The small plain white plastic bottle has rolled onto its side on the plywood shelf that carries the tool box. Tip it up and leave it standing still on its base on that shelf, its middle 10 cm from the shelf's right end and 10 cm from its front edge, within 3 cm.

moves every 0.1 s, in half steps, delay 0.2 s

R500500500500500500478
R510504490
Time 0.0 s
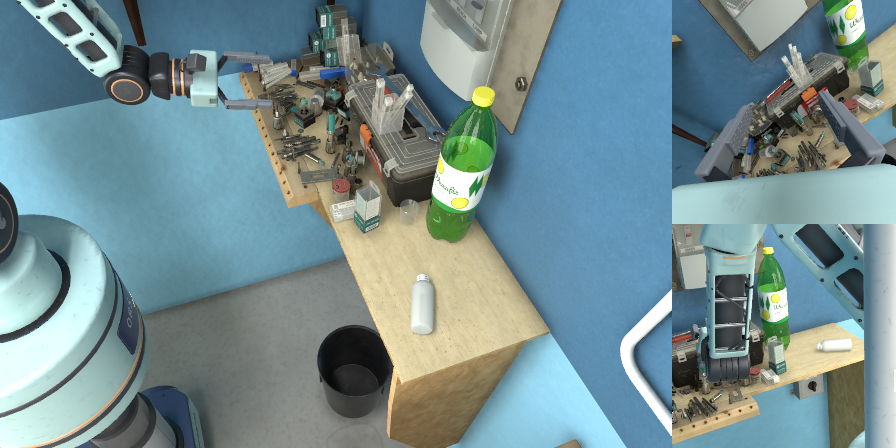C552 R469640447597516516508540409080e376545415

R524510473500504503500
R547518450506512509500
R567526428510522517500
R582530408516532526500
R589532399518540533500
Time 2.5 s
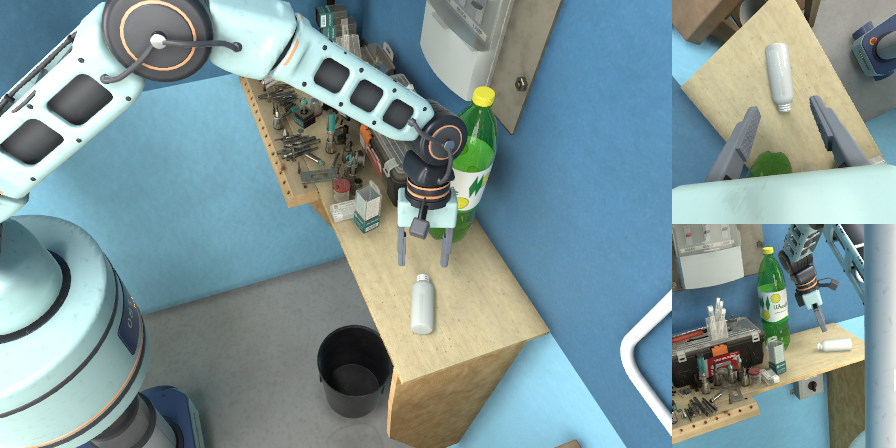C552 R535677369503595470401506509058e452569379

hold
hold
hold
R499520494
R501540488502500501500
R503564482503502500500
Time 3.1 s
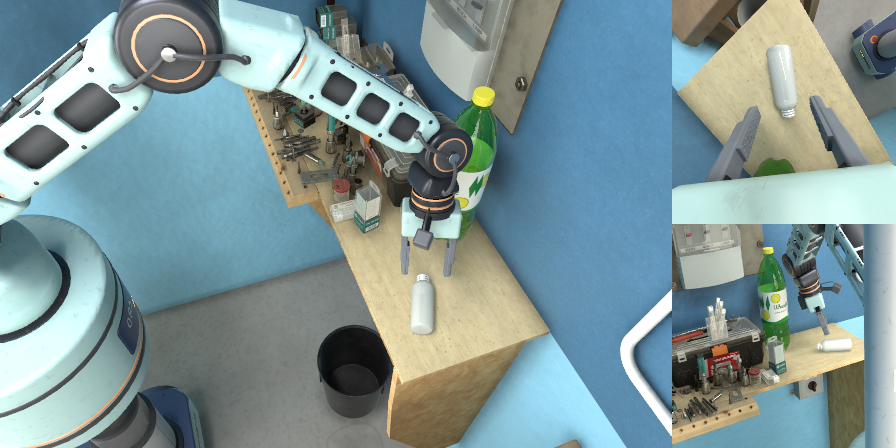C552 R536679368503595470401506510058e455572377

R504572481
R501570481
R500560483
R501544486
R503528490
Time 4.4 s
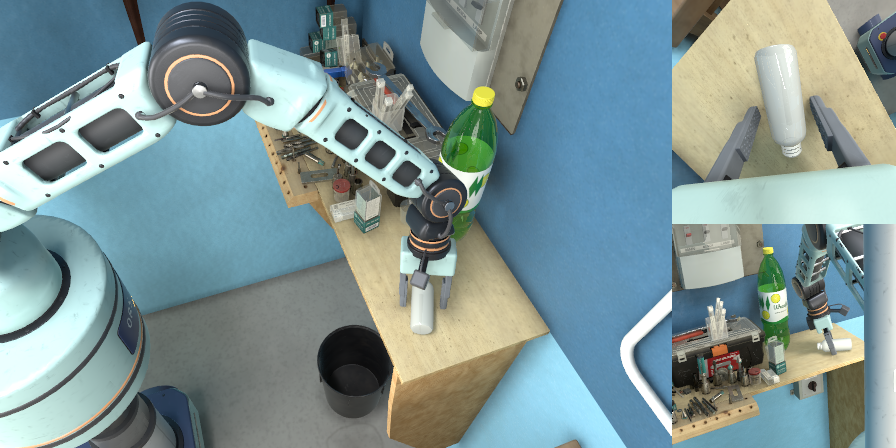C552 R537697363503596471401506511058e461582375

hold
hold
R500494500
R500486500503500500496
R500474500506504495500
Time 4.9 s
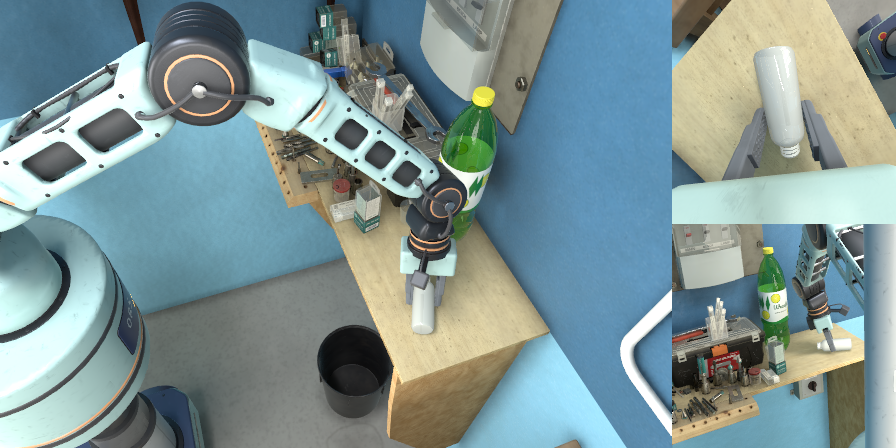C552 R537697363503596471401506511037e461582375

R500464500515510489500
R503456502528518478500
R506452502542528469500
R509454501557536460500
R510458500565542451500
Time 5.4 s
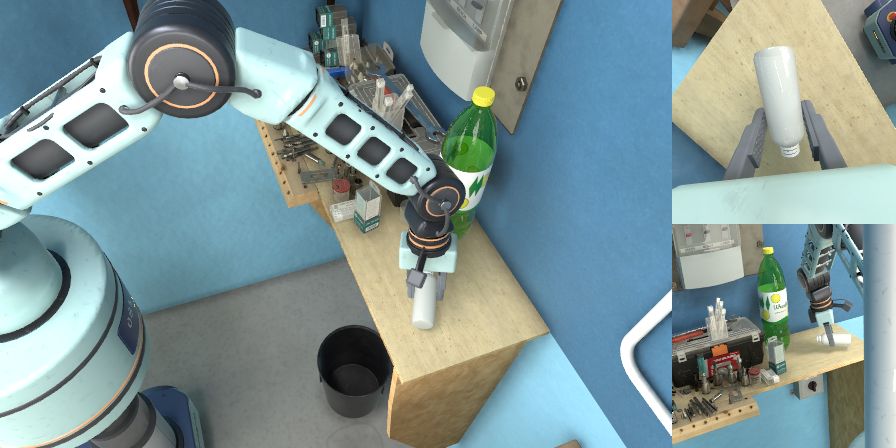C552 R538691363509598481402512518037e458576372

R513464499565542451500
R511470498560538455500
R511474498554534460500
R511480498550530462500
R511484495549530464500
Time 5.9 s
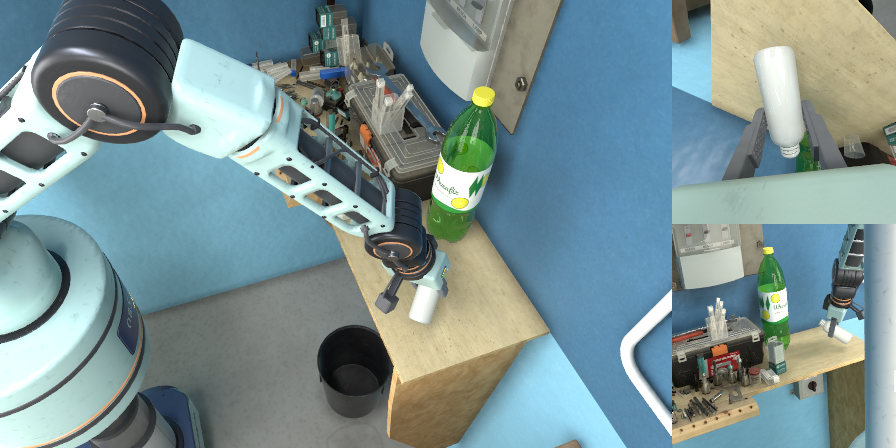C552 R540684364539590516419526552037e450563348

R511488495549530464500
R511492495552534459500e477606305
R514492495560538452500e477638310
R512492497564540450500e482656338
R512494497565538451500e485670365
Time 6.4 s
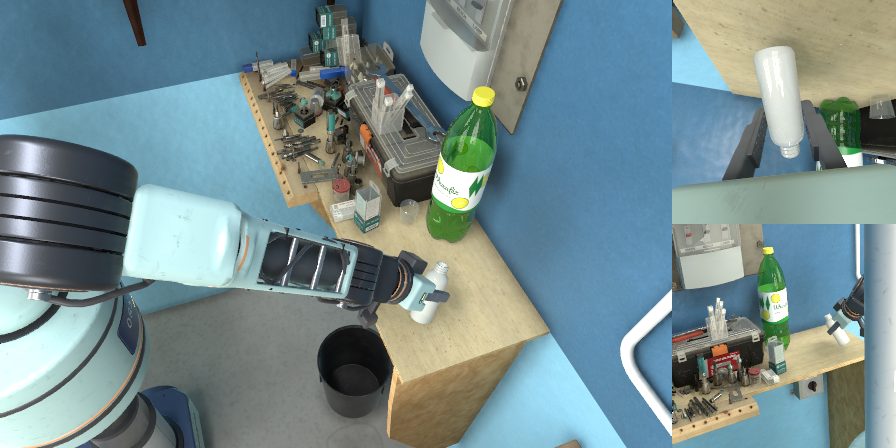C552 R542682363566568531441522577037e446572312

R508498499555532458500e489660400
R504500498541524468500
R501500498524516480500
R500502500513508489500
hold
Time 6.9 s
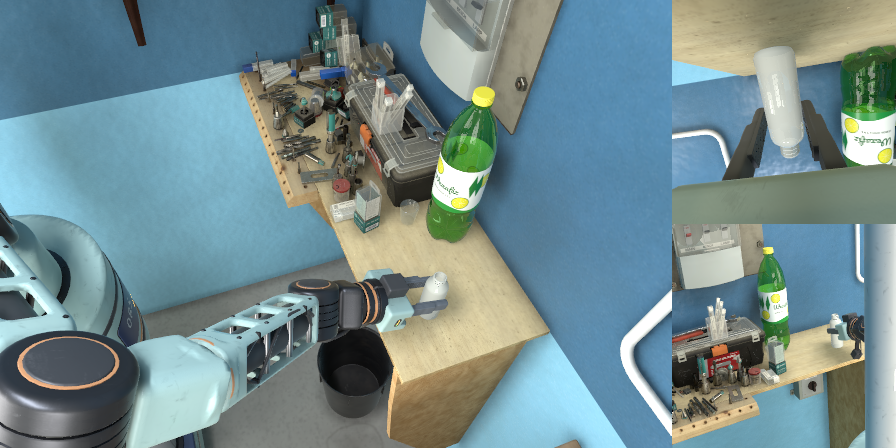C552 R544682362589532532466502594037e443602286

hold
hold
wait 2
R498504499
R498508499
R498512499
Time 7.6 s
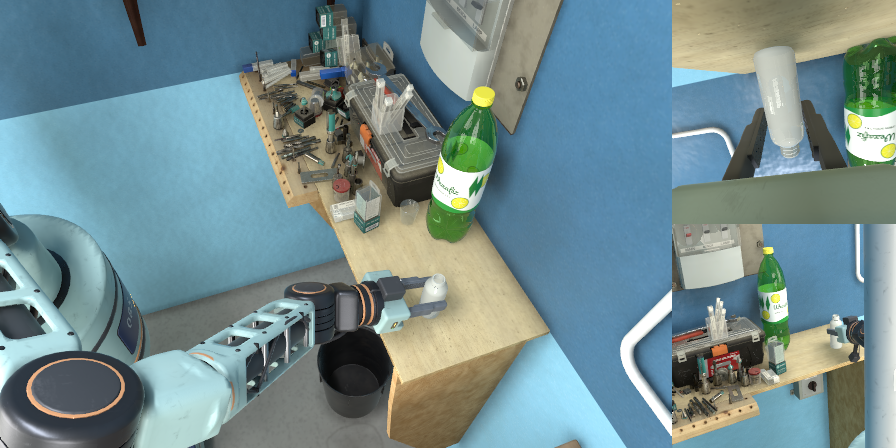C552 R544682362591528531468500595037e443608284

R500512500
hold
R499506502
hold
R499502502
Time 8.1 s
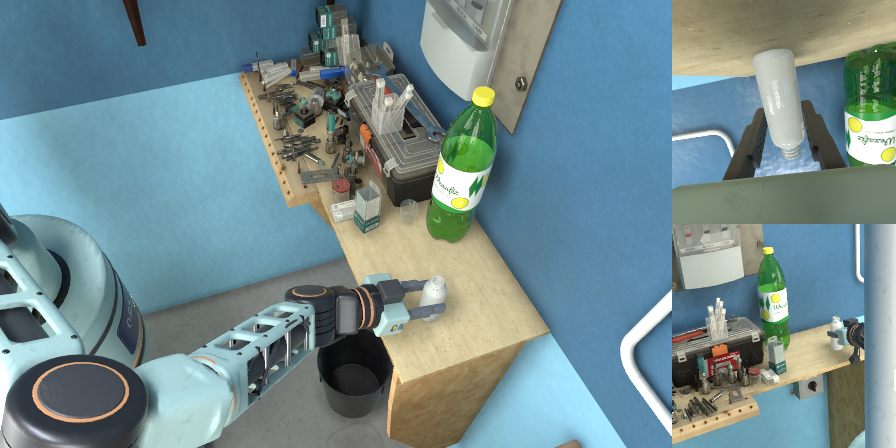C552 R544684362591528531468500595036e443610284

R500502500
R500502500
R500502500
R500502500
hold
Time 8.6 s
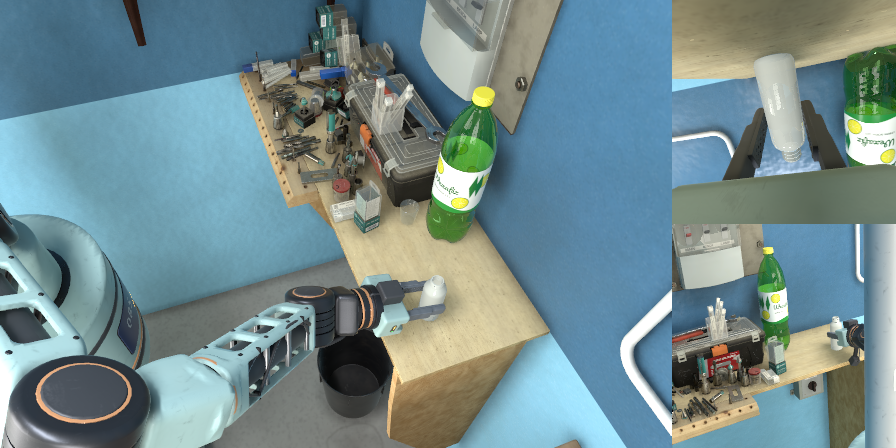C552 R544685362591528531468500595036e443611284

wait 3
R498500499
R498502499
R497504500
hold
R500500500
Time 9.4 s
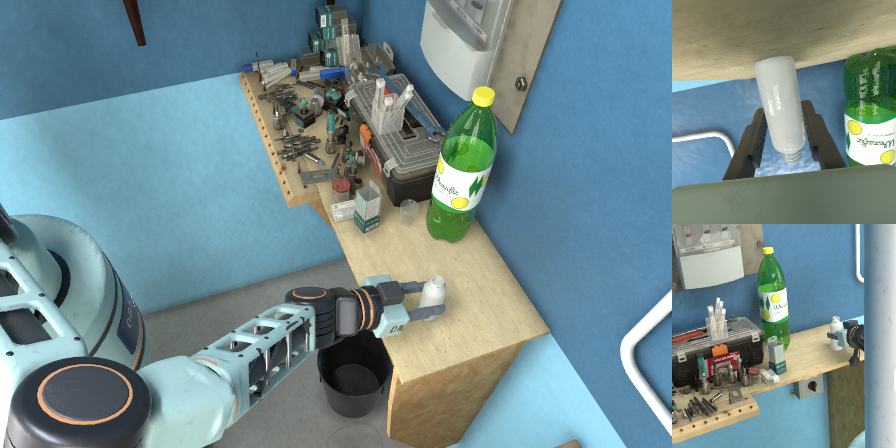C552 R544685362591528531468500595036e443611284

hold
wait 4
R500500500500500500540
R499500502500500500540
R499500502500500500540
R499500502500500500540
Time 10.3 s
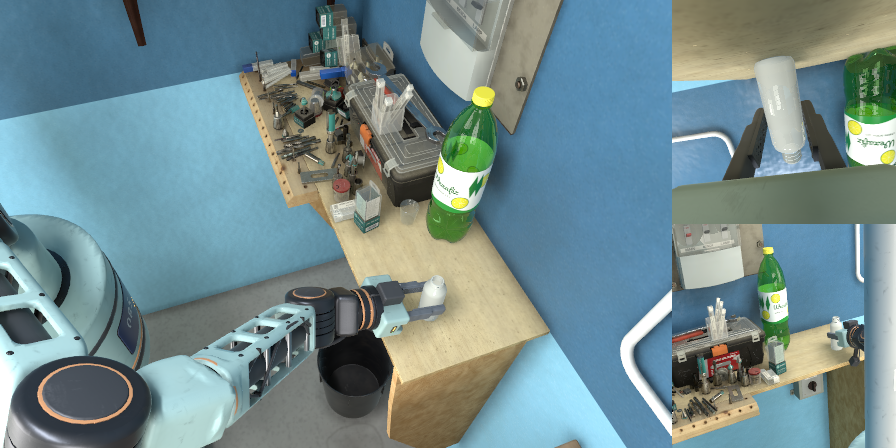C552 R544685362591528531468500595036e443611284

R500498500500500500528
hold
R492496497
R476490492
R455482484
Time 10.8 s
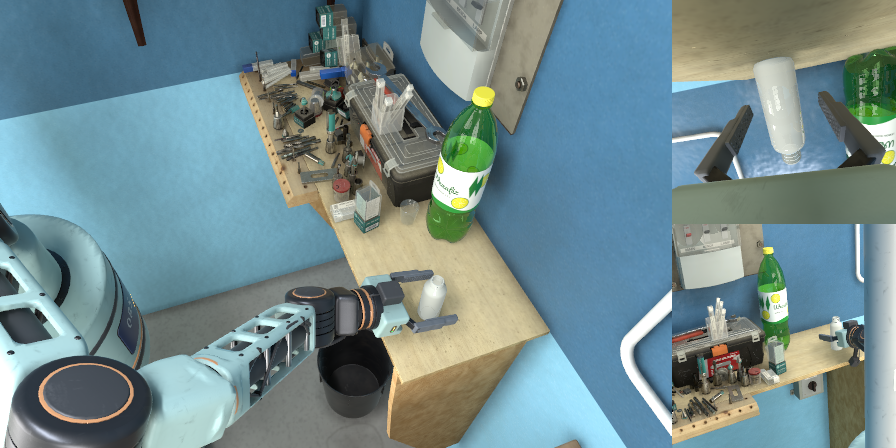C552 R544685362591528531468500595080e443611284

R433472476
R418464470e441458459
R409458468e432452458
R410454471e429450461
R418454473e432450468
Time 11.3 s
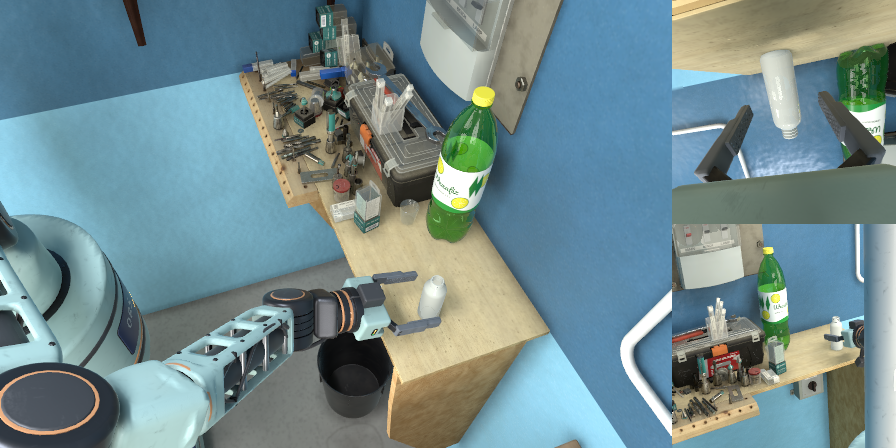C552 R535681359591528531468500595080e437605280

R434458479e440456474
R452470485e456466483
R470480490
hold
hold
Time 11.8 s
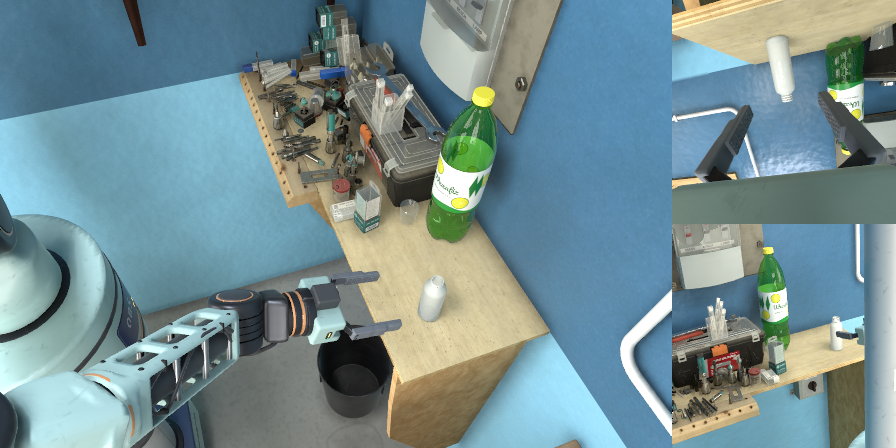C552 R518673353591528531468500595080e424596273

hold
hold
hold
hold
hold
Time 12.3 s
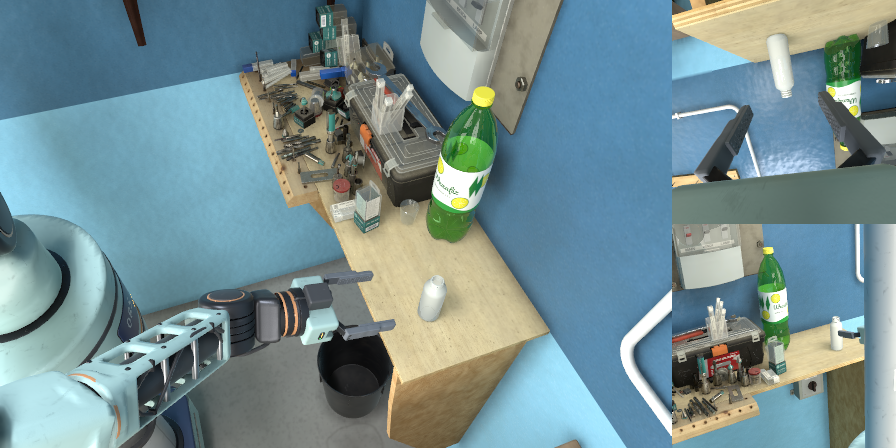C552 R517672353591528531468500595080e422595273

hold
hold
hold
hold
hold
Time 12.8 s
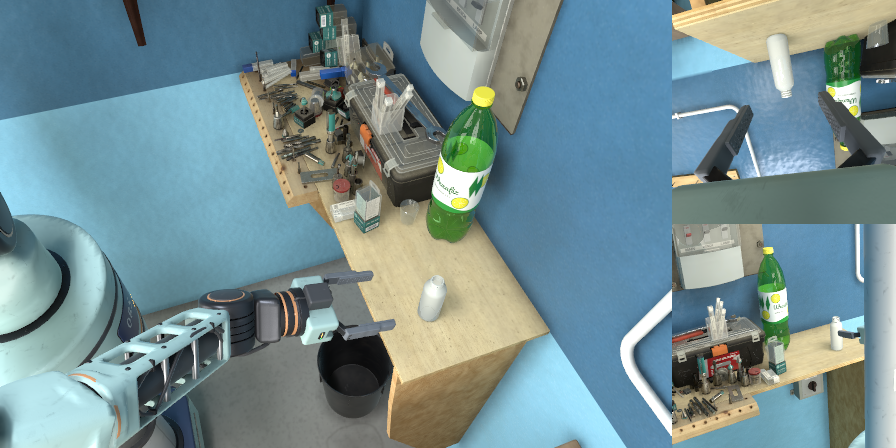C552 R517672353591528531468500595080e422595273

done
